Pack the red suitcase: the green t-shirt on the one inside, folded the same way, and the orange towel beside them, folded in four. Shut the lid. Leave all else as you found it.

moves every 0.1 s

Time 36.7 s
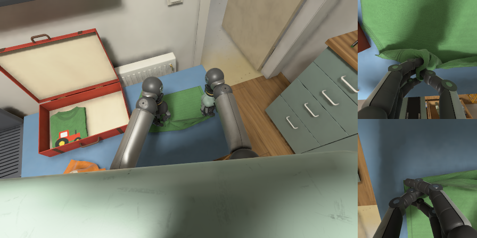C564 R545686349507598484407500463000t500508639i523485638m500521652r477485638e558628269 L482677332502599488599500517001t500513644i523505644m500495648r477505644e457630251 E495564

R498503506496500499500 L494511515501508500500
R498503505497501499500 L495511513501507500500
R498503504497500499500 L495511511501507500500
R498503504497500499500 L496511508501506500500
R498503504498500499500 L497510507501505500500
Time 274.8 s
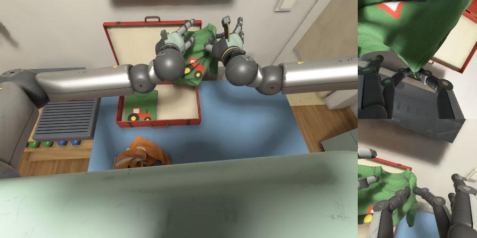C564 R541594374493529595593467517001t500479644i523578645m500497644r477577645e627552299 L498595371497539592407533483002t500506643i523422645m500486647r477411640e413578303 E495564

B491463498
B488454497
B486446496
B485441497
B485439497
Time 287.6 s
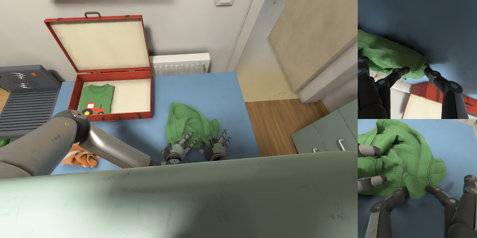C564 R541688307492571570592477533037t500472645i523598633m500526647r477601631e617614254 L499688304497577563409523467034t500526645i523400631m500474646r477402633e427605291 E495564

Ri500506495m500504500 Lt500504500i500495496m500497500r500496496
Rt500499500
Rr500502498 Lm500499500
Lt500497499i500501500m500504499
Rr500502498 Lt500494499i500505504m500509498r500499499
Lt500491498i500506505m500513497r500502502
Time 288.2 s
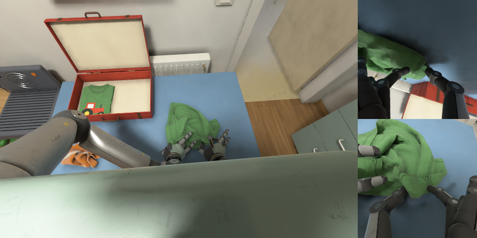C564 R541688307492571570592477533040t500470645i523602629m500528647r477597634e617614254 L499688304497577563409523467029t500525644i523400631m500478645r477403634e427605291 E495564

Rr500502498 Li500506505m500509498r500505504
Lt500496500i500506505m500504500r500505504
Li500507505m500500501
Li500507504r500501500
Rr500505496 Li500505503m500499501r500498498
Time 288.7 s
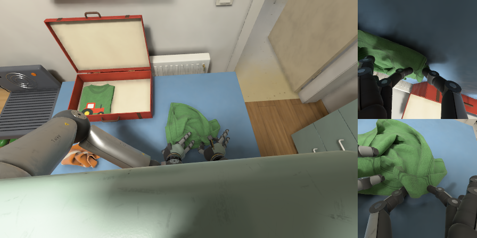C564 R541688307492571570592477533040t500470645i523602629m500528647r477595635e617614254 L499688304497577563409523467019t500520644i523411639m500483645r477409639e427605291 E495564

R499498498 L499499499i500499500m500498501r500496497
R500493492498499499500 L499496496500499500500i500496498r500493495
R501488485495499498500r500504496 L499493493t500500501i500495497r500492494
R501485483494499498500r500503497 L500491491499499500500i500495496
R500483485493499497500r500503497 L500490490499499500500i500495496r500496497
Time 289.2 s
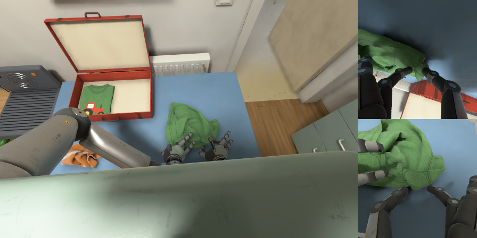C564 R542683302493576565590477536040t500470645i523602629m500528647r477599632e619612252 L499685301496578562409523465020t500520645i523405636m500482646r477402633e427604292 E495564

R499483492493498496500e501501494 L499489490i500496497
R498484499494496495500 L498488491500499500500t500505500i500493494m500495501r500496496
R497484505494493495500 L499488493499498500500t500508500m500492501
R496482512493492495500 L500488496499497499500
R494482517492491494500 L498487498497497498500r500498498
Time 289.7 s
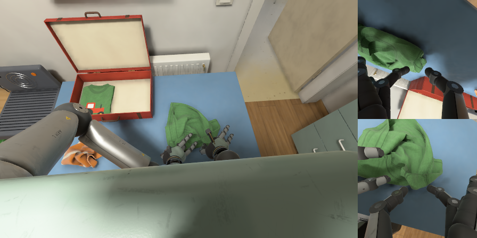C564 R541675304494584554584475549040t500470645i523602629m500528647r477599632e620611254 L499679298495579561410523462034t500526645i523398629m500475647r477402633e429602295 E495564

R491483520493491494500e505494505 L496486500496496498500
R489487518494492495500e500504482 L494487500496496498500
R492491513495494496500e492514463 L494489499497497498500r500495495
R495493511496494496500 L494490499498498498500
R495495514496493496500 L493489500498498498500
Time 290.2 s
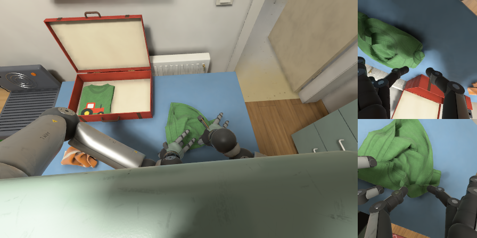C564 R537669313495590544573473562040t500470645i523602629m500528647r477599632e617615245 L496673298495583555414524456036t500528645i523398629m500474647r477402634e420602292 E495564

R492498520495490495500 L489487501496496497500
R489499524494488495500 L485485502495495497500
R485499528493488495500 L481485502495495496500
R481500530493487495500 L481486503495495496500
R479499532494486495500 L482489503495495497500
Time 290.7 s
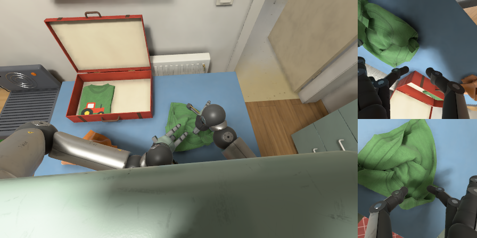C564 R531670325495594533557476579040t500470645i523602629m500528647r477599632e585631234 L489666299496588547419525447036t500528645i523398629m500474647r477402633e407604282 E495564

R478499532494486495500 L483493503495495497500
R477499531494487495500 L483496503495495497500
R475500529495487496500 L483498503496496498500
R475500528495487496500 L483499503496496498500
R477501525494488496500 L484499504497496498500
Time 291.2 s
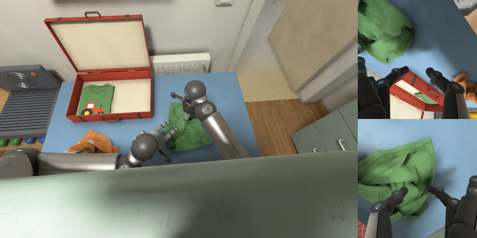C564 R517670343498598519530482594040t500470645i523602629m500528647r477599632e565632254 L479664301497593537426523437036t500528645i523398629m500474647r477402633e399611264 E495564

R479502524495488497500 L484500504497496499500
R480505522495488498500 L485499504497496499500e500507482
R481508520495488499500 L485499504496496499500e501507483
R482511518496489499500 L485500504497496499500e502507484
R483513517497490499500 L486500504497497499500
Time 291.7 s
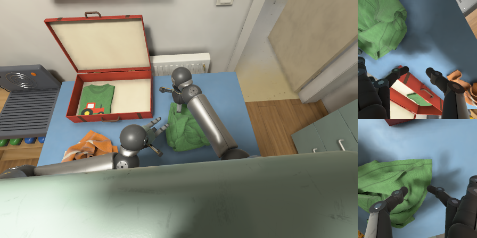C564 R506675354499600509509491599040t500470645i523602629m500528647r477599632e551628269 L470664304497595531431521430036t500528645i523398629m500474647r477402633e399615253 E495564

R484513516497490499500 L487499504497497499500e503508483
R484513514497491499500 L488499503497497499500e504508483
R486512512497492499500 L489500503498497499500e504506485
R488511510497493500500 L490499503499498499500e505505487
R491509507498494500500 L493499502499498500500e504505490
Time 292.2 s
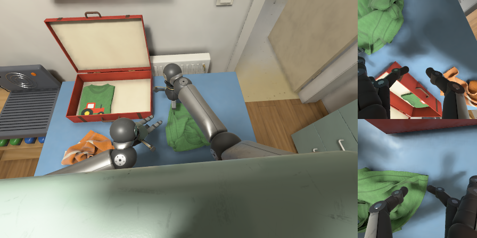C564 R498683361499600502493497600040t500470645i523602629m500528647r477599632e543621280 L464664306498596526435519426036t500528645i523398629m500474647r477402633e401619244 E495564

R495504503 L497499500499499500500e502503496
Le501501500
L501499499
hold
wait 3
R502499500 L502499500
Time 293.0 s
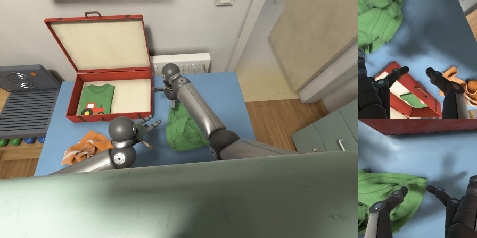C564 R497683362499600503492497600040t500470645i523602629m500528647r477599632e542619282 L463664306498597526436519426036t500528645i523398629m500474647r477402633e401619243 E495564

R503499500 L503499500
hold
hold
hold
R501502498
R501505498
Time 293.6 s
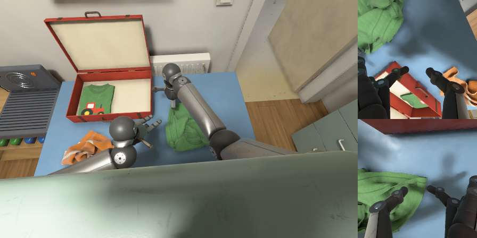C564 R498683362499600503492497600040t500470645i523602629m500528647r477599632e542620282 L463664306498597526436519426036t500528645i523398629m500474647r477402633e401619244 E495564

R501508497
R502508497
R502510497
R501510497
R501510497
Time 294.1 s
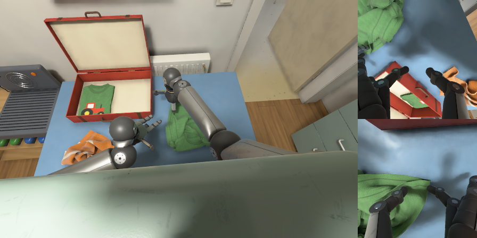C564 R498689361500600503492497600040t500470645i523602629m500528647r477599632e542620281 L463664306498597526436519426036t500528645i523398629m500474647r477402633e401619244 E495564

R501509498
R501508499
R501506499
R501503499
hold
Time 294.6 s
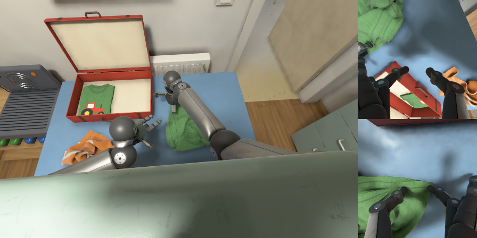C564 R498692361499600503492497600040t500470645i523602629m500528647r477599632e542620282 L463664306498597526436519426036t500528645i523398629m500474647r477402633e401619244 E495564

hold
Rt500501500m500498500
Rt500504500m500495500
hold
Rm500495500
Rt500504500m500495500
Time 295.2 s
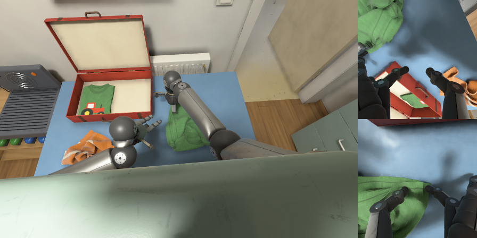C564 R498692361499600502492498600034t500472644i523602629m500524647r477599632e542620282 L463664306498597526436519426036t500528645i523398629m500474647r477402633e401619244 E495564

Rt500504500m500495500
Rm500495500
Rt500504500m500495500
Rm500495500
R501502499t500504501m500495500
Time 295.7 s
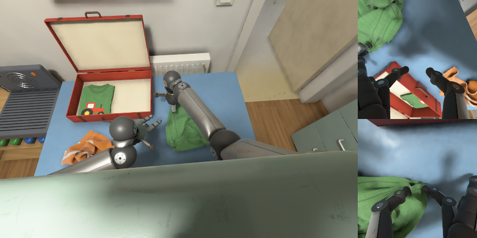C564 R498692361499600502492498600023t500476644i523602629m500517647r477599632e542620282 L463664306498597526436519426036t500528645i523398629m500474647r477402633e401619244 E495564

Rm500495500
Rt500504500m500495500
Rt500505500m500495500
Rt500505500m500495500
Rm500495500
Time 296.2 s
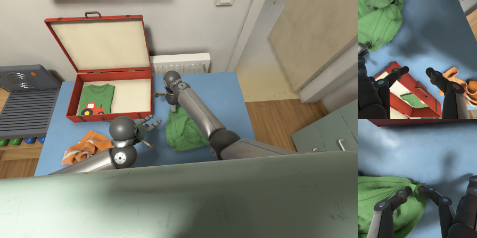C564 R498692361499600502492498600014t500479645i523602629m500511647r477599632e542620282 L463664306498597526436519426036t500528645i523398629m500474647r477402633e401619244 E495564

Rt500504500m500495500
Rt500504500m500494500
Rt500505500m500494499
Rm500494499
Rt500499500m500497499
Rt500505498i500498501m500491496r500502498
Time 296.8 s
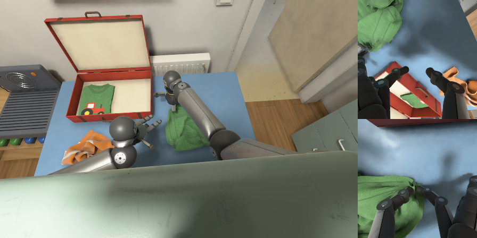C564 R498692361499600502492497600003t500483645i523602629m500504647r477600632e542620282 L463664306498597526436519426036t500528645i523398629m500474647r477402633e401619244 E495564

Rt500511496i500494505m500483491r500499501
Rt500515494i500494505m500479488r500496504
Ri500494505r500494505
Ri500494505r500494505
Ri500493505r500494504
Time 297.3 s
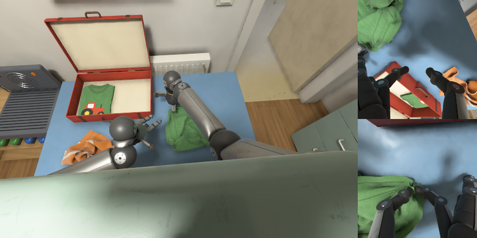C564 R498692361499600502492497600001t500484644i523594636m500503646r477593637e542620282 L463664306498597526436519426036t500528645i523398629m500474647r477402633e401619244 E495564

Ri500493504
Ri500493504r500498501
Ri500493504
Ri500493504r500503498
Ri500493504
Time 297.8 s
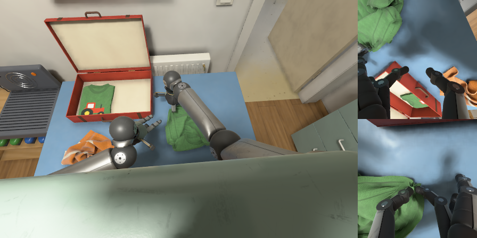C564 R498692361499600502492497600001t500484644i523583643m500503646r477585643e542620282 L463664306498597526436519426036t500528645i523398629m500474647r477402633e401619244 E495564

Ri500494503
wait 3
Ri500499500
hold
R502500499 L502499500500499500500
R504492500500503500500 L505500500499496500500
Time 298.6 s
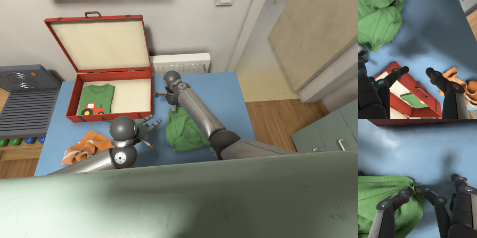C564 R498692361499600502492498600001t500484644i523578645m500503646r477585642e542620282 L464664306498597525436518425036t500528645i523398629m500474647r477402633e401619244 E495564

R507485500500505500500 L509501501497493499500
R510482500500507500500 L512502502496490498500
R512484500500508500500 L515504501496488498500
R514488501500510500500 L517506502495487497500
R516492501500512500500 L518507503495486497500e524511505
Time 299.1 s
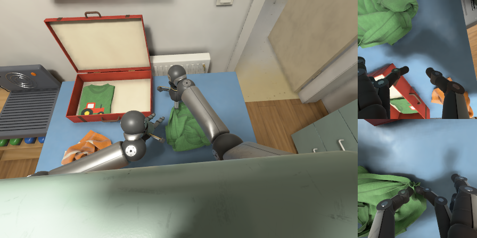C564 R504684361500600502508498600001t500484644i523578645m500503646r477585642e545622279 L471667308498599517454514412036t500528645i523398629m500474647r477402633e407621250 E495564

R519494500500513500500 L519509503494485497500e526512501
R521495500500513499500 L520510502495485497500
R523496500500513499500 L521511503496484497500
R524496500500513500500 L521513504496484498500e528509502
R525497499500512500500 L521515503497484499500e529510498
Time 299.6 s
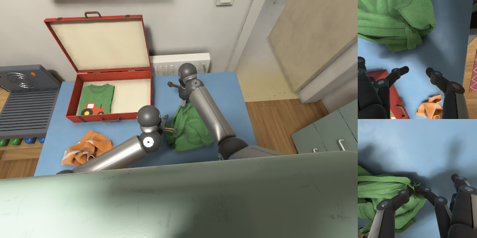C564 R516682362501600502532498595000t500484644i523578645m500503646r477586642e549624277 L481674309499600507483507402036t500528645i523398629m500474647r477402633e421627251 E495564

R524497500500511500500 L521516502498485499500e528508498
R524498499500511500500 L519515502498486499500e527506500
R522499499500510499500 L516514502498488499500e525505500
R520499499500509499500 L514514502498490499500e524504500
R515499499500506500500 L511511502499492499500
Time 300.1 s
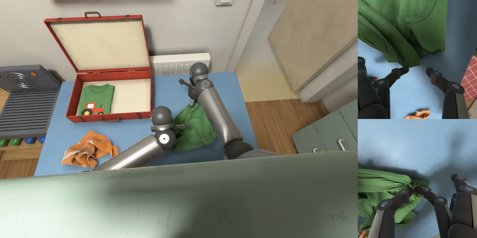C564 R526682362501600502548497588000t500484644i523578645m500503646r477586642e554626275 L490681311499600503505503400036t500528645i523398629m500474647r477402633e434630251 E495564

R508499499500503500500 L506505501
R502499499 L502500499500499500500
hold
hold
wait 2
L499500499
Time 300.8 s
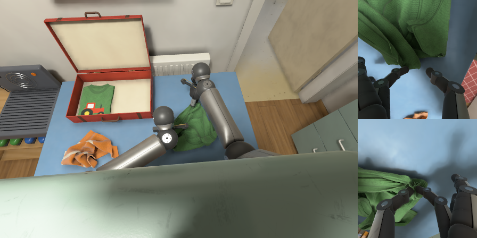C564 R528682362501600502550498587000t500484644i523578645m500503646r477586642e554626274 L491683311499600502508502400036t500528645i523398629m500474647r477402633e437630251 E495564

hold
hold
L500499499
hold
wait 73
L499501501
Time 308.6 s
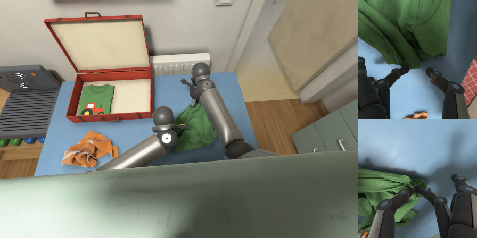C564 R528682362501600502550498587000t500484644i523578645m500503646r477587642e554626274 L491683311499600502508502400036t500528645i523398629m500474647r477402633e437630251 E495564

L497503504
L497504505
L497505506
L497506505
L497508504
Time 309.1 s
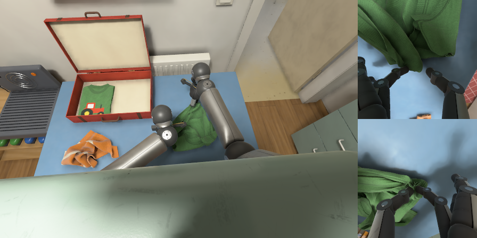C564 R528682362501600502550498587000t500484644i523578645m500503646r477587642e554626274 L489686315499600502508502400036t500528645i523398629m500474647r477402633e440631249 E495564

L498508503
L499509501
L499509500
L499509500
L500508499
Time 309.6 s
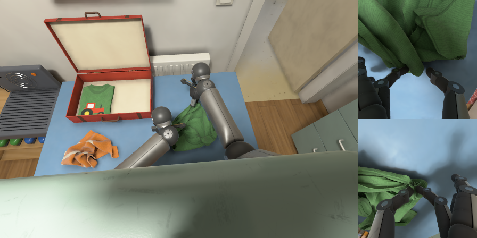C564 R528682362501600502550498587000t500484644i523578645m500503646r477587642e554626274 L489691316499600502509502400036t500528645i523398629m500474647r477402633e446632245 E495564

L500506499
L499503499
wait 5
Lt500498500m500502500
Lt500495500m500504500
hold
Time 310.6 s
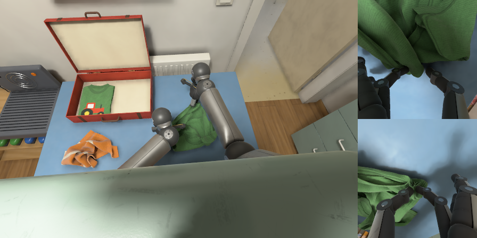C564 R528682362501600502550498587000t500484644i523578645m500503646r477587642e554626274 L489692316499600503508503400033t500526645i523398629m500475646r477402633e448632244 E495564

Lt500495500m500504500
Lt500495500m500504500
Lt500495500
Lt500495500m500504500
Lt500495500
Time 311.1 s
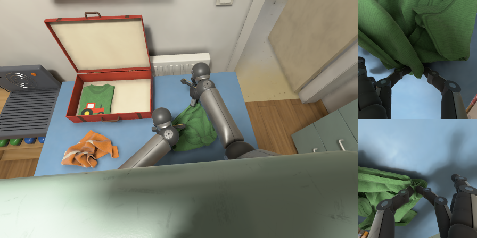C564 R528682362501600502550498587000t500484644i523578645m500503646r477587642e554626274 L489693316499600502508502400023t500520645i523398629m500480646r477402633e448632244 E495564

Lt500495500m500504501
Lt500495500
Lt500495500m500504500
Lt500495500m500505500
Lt500495500m500505500
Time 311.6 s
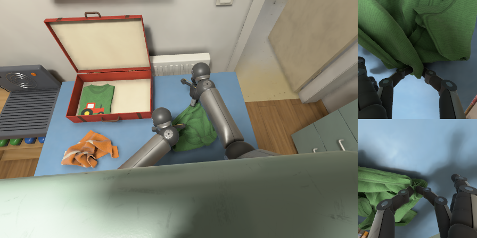C564 R528682362501600502550498587000t500484644i523578645m500503646r477587642e554626274 L489692316499600503508503400012t500514645i523398629m500484646r477402633e448632244 E495564

Lt500495500
Lt500495500m500505500
Lt500495500m500505500
Lt500495500m500505500
Lt500495500m500500499
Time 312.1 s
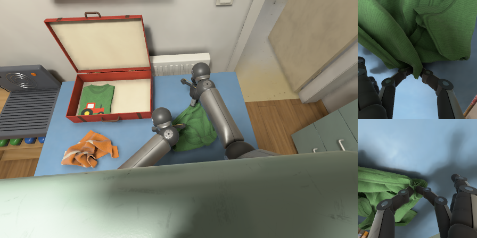C564 R528682362501600502550498587000t500484644i523578645m500503646r477587642e554626274 L489692316499600503508503400004t500508646i523398629m500487647r477402633e448632244 E495564

Lt500494499m500500499
Lt500497499m500504499
Lt500493497i500503503m500513496r500497497
Lt500489494i500505505m500521492r500501500
Lt500486492i500506505m500524489r500503503
Li500506505r500504503
